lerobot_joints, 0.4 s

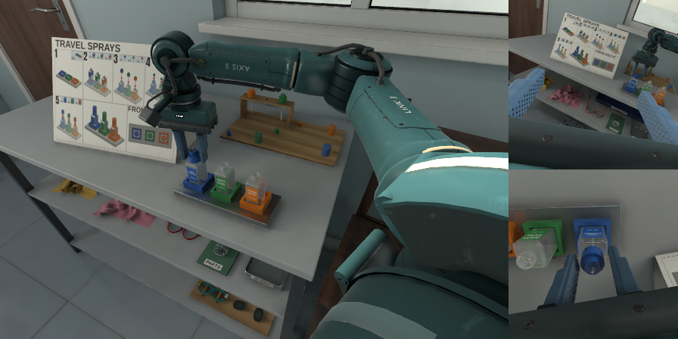R joints 93 46 -87 89 -88 96 -82, 511 -246 104, 0 0 -100, 82 58 0, 35. L joints 5 34 54 134 -73 83 -16, 342 312 284, 71 -70 -7, -70 -71 3, 110. Torso joints 253. Base. Head -41 40. Camera 93 -56 431, 58 -50 -64, -66 -75 0
{"right_j1.pos": 93.2, "right_j2.pos": 45.7, "right_j3.pos": -86.8, "right_j4.pos": 88.8, "right_j5.pos": -87.7, "right_j6.pos": 95.5, "right_j7.pos": -81.8, "right_grip.pos": 32, "left_j1.pos": 5.0, "left_j2.pos": 34.0, "left_j3.pos": 53.6, "left_j4.pos": 134.4, "left_j5.pos": -73.5, "left_j6.pos": 83.2, "left_j7.pos": -15.9, "left_grip.pos": 100, "t1.pos": 253.3, "forward.pos": 0.0, "left.pos": 0.0, "turn_left.pos": 0.0, "pan.pos": -41.3, "tilt.pos": 40.1}

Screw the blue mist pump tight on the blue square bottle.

{"right_j1.pos": 93.1, "right_j2.pos": 45.7, "right_j3.pos": -86.6, "right_j4.pos": 88.8, "right_j5.pos": -87.8, "right_j6.pos": 95.7, "right_j7.pos": -88.6, "right_grip.pos": 0, "left_j1.pos": 5.0, "left_j2.pos": 34.0, "left_j3.pos": 53.6, "left_j4.pos": 134.4, "left_j5.pos": -73.4, "left_j6.pos": 83.2, "left_j7.pos": -15.9, "left_grip.pos": 100, "t1.pos": 253.3, "forward.pos": 0.0, "left.pos": 0.1, "turn_left.pos": 0.0, "pan.pos": -41.3, "tilt.pos": 40.1}
